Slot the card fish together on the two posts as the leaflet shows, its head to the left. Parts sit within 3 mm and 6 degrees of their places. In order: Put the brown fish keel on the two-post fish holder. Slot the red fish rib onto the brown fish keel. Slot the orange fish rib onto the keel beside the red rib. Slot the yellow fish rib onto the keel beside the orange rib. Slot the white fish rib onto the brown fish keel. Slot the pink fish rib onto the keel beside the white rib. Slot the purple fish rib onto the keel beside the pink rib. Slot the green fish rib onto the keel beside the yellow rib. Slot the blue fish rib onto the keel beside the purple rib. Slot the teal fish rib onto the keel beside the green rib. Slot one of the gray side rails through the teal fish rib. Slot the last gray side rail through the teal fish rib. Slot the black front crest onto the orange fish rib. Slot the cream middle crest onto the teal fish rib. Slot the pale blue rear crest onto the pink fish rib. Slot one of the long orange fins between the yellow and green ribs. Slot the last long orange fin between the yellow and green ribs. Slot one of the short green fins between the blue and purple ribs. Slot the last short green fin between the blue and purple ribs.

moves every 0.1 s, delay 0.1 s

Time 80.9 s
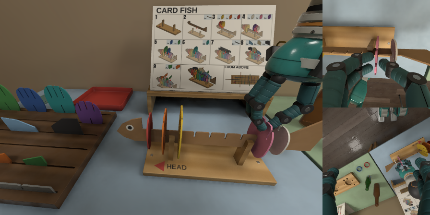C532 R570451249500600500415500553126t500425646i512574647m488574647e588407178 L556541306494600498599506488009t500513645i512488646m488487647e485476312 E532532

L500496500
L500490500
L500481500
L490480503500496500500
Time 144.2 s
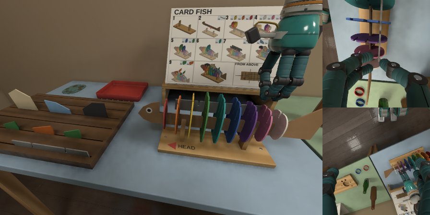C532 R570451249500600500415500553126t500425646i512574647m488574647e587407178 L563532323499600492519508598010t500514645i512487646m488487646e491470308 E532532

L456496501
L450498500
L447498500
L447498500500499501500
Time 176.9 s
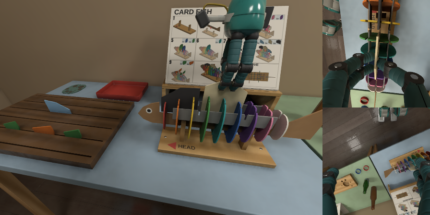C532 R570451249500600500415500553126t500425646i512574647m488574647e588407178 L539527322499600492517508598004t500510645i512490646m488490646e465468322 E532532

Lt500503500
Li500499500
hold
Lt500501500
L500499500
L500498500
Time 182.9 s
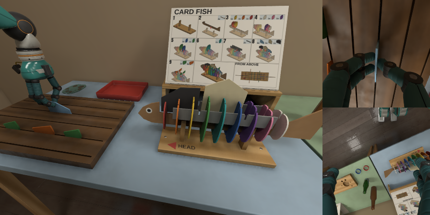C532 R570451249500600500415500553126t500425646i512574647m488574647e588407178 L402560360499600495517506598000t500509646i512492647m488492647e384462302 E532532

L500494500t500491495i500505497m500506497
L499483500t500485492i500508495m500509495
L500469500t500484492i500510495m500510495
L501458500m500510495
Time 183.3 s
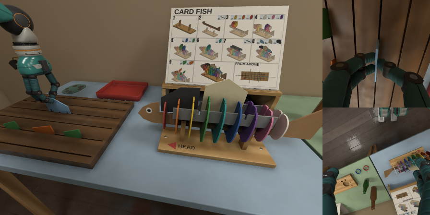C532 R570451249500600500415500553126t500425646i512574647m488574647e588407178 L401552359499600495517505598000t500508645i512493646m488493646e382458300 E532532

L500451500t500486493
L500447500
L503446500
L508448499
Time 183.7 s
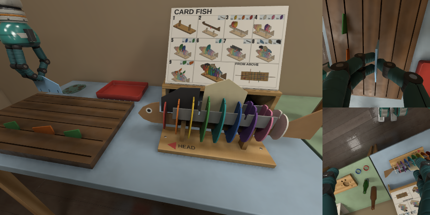C532 R570451249500600500415500553126t500425646i512574647m488574647e588407178 L402532359499600495516505599000t500508645i512493646m488493646e380451296 E532532

L519455495
L534466491
L545477489
L550486488
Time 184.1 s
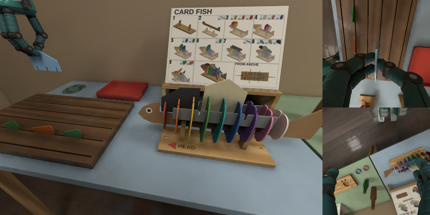C532 R570451249500600500415500553126t500425646i512574647m488574647e588407178 L413514357499600495516505599000t500508645i512493646m488493646e379447293 E532532

L552490487
L552491486500500500500
L552490486e515505518
L552491486e520504521
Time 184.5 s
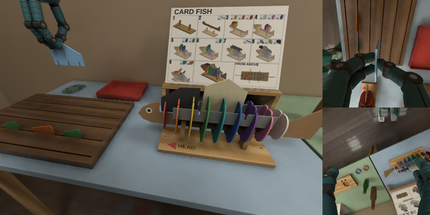C532 R570451249500600500415500553126t500425646i512574647m488574647e588407178 L439509350499600495516505599000t500508645i512493646m488493646e385449301 E532532

L552492487
L552493487
L552494487
L553495487
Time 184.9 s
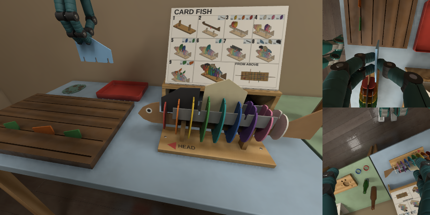C532 R570451249500600500415500553126t500425646i512574647m488574647e588407178 L462506344499600495516505599000t500508645i512493646m488493646e397452311 E532532

L552496486
L552496486
L553496486e542502518
L553498487e544501515
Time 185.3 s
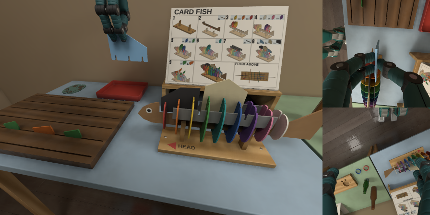C532 R570451249500600500415500553126t500425646i512574647m488574647e588407178 L482504338499600495516505599000t500508645i512493646m488493646e409455318 E532532

L552499487
L552500486
L553500486
L553499487
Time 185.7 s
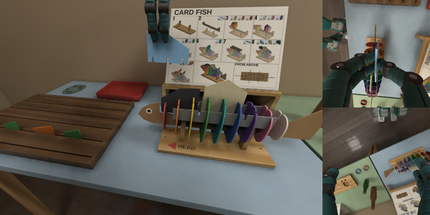C532 R570451249500600500415500553126t500425646i512574647m488574647e588407178 L506504332499600494516506599000t500508645i512493646m488493646e430456324 E532532

L553500487
L553500486
L553500486
L553500487
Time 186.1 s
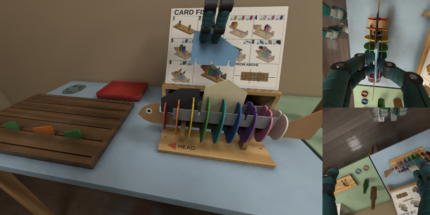C532 R570451249500600500415500553126t500425646i512574647m488574647e588407178 L532504325499600494516506598000t500508645i512493646m488493646e459456323 E532532

L552501487
L552501486
L547510487
L536526491
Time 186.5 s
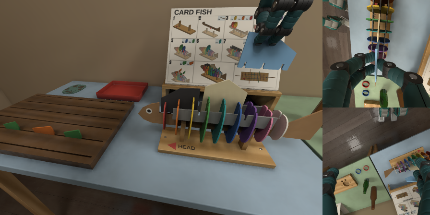C532 R570451249500600500415500553126t500425646i512574647m488574647e587407178 L554506319499600494516506598000t500508645i512493646m488493646e482457314 E532532

L521534495t500487494m500511495
L508533498500500498500
L502525500
L499518501
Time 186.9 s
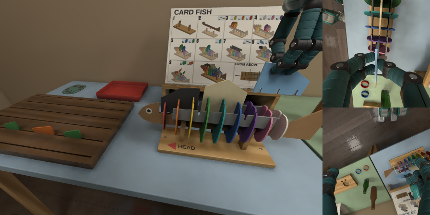C532 R570451249500600500415500553126t500425646i512574647m488574647e588407178 L560519318500600494516506598000t500508645i512493646m488493646e486464311 E532532

L500510500
hold
hold
hold
L499505501499501500500
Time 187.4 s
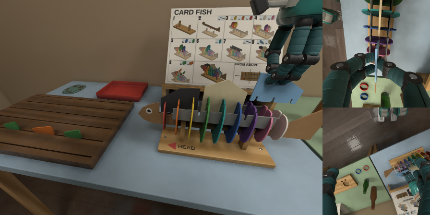C532 R570451249500600500415500553126t500425646i512574647m488574647e588407178 L560522318500600494516506598000t500508645i512493646m488493646e486465312 E532532

L499509501498501501500
L500512500
L501512500
L500514500
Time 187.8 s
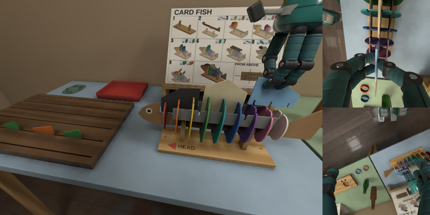C532 R570451249500600500415500553126t500425646i512574647m488574647e588407178 L560525318499600493517507598000t500508645i512493646m488493646e486467311 E532532

L500515500
L500515500
L500512500
L500510500
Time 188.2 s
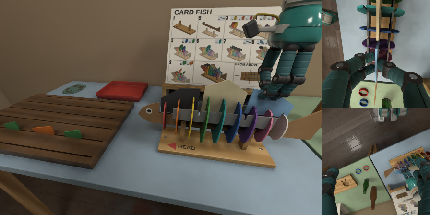C532 R570451249500600500415500553126t500425646i512574647m488574647e588407178 L560532318499600493517507598000t500508645i512493646m488493646e487471311 E532532

L500508500
L500505500
hold
hold
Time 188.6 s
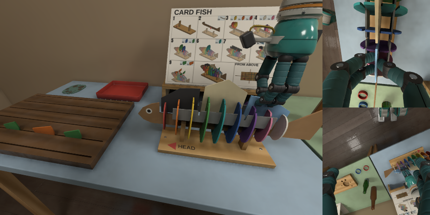C532 R570451249500600500415500553126t500425646i512574647m488574647e588407178 L560535318499600493517507598000t500508645i512493646m488493646e487473311 E532532

Lt500490496i500508497m500509496
Lt500497499i500503499m500503499
Lt500501500i500499500m500499500
Lt500502500i500498500m500498500
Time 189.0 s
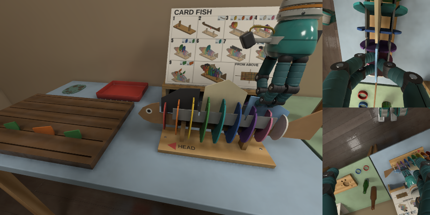C532 R570451249500600500415500553126t500425646i512574647m488574647e588407178 L560535318499600493517507598000t500508645i512492646m488492646e487473311 E532532

Lt500503500i500497500m500497500
Li500497500m500497500
hold
Lt500502500m500498500
Lt500502500i500499500m500498500
Lt500502500i500499500
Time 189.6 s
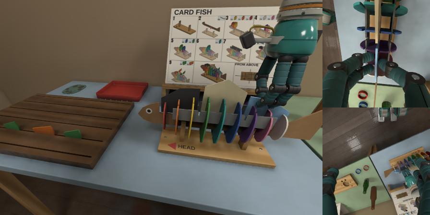C532 R570451249500600500415500553126t500425646i512574647m488574647e588407178 L560535318499600493517507598007t500512646i512488646m488488646e487473311 E532532

hold
L500499500i500499500
L500498500
L500497500
L500494500
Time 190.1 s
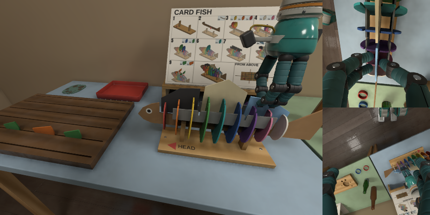C532 R570451249500600500415500553126t500425646i512574647m488574647e588407178 L560535318499600493517507598010t500514646i512487646m488487647e487472311 E532532

L500486500
L499477500
L492468501
L482465502
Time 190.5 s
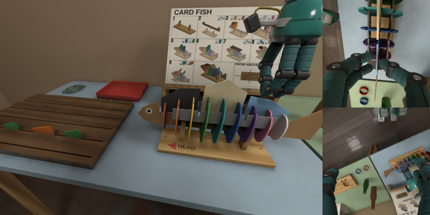C532 R570451249500600500415500553126t500425646i512574647m488574647e587407178 L560527318499600493517507598010t500514646i512487646m488487647e486469311 E532532

L467475504
L453490506
L446499507
L446500506
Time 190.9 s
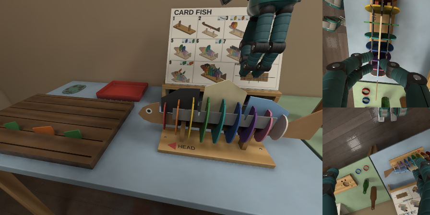C532 R570451249500600500415500553126t500425646i512574647m488574647e588407178 L540518320500600493517507598010t500514646i512487646m488487647e466463321 E532532

L446500506
L447500506
L447500506
L446500506
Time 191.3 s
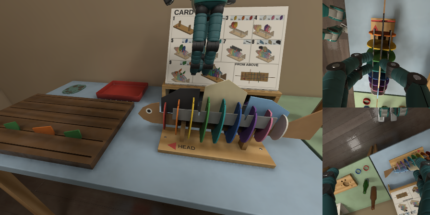C532 R570451249500600500415500553126t500425646i512574647m488574647e588407178 L520518323500600493517507598010t500514646i512487646m488487647e448463325 E532532

L446500506
L447501506
L447500506
L447500506
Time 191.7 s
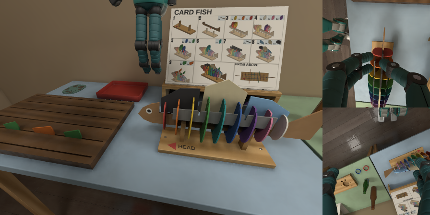C532 R570451249500600500415500553126t500425646i512574647m488574647e588407178 L496518326500600493517507598010t500514646i512487646m488487647e424462324 E532532

L447500506
L447501506
L447501506
L447501506
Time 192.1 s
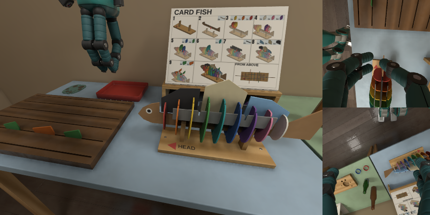C532 R570451249500600500415500553126t500425646i512574647m488574647e588407178 L469519329500600493517507598010t500514646i512487646m488487647e398456312 E532532

L448501506
L447502506
L447503505
L447503505501500500500
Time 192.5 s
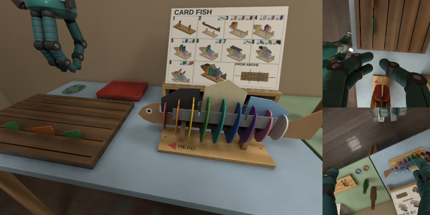C532 R570451249500600500415500553126t500425646i512574647m488574647e588407178 L448519331500600493517507598010t500514646i512487646m488487647e386451302 E532532

L447503505
L447503505
L447503505
L447504505e490489475
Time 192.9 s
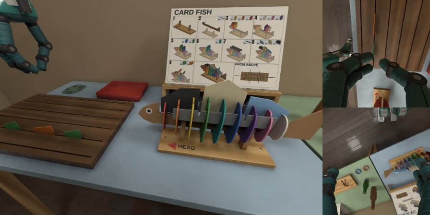C532 R570451249500600500415500553126t500425646i512574647m488574647e588408178 L425521334500600494518506598010t500514646i512487646m488487647e376443287 E532532

L447504505
L447504505
L447505504
L447505505
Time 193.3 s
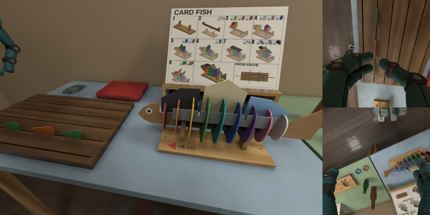C532 R570451249500600500415500553126t500425646i512574647m488574647e588407178 L401522336500600494517506598010t500514646i512487646m488487647e373438277 E532532

L447505505
L447505505
L448506505501500501500
L450510504
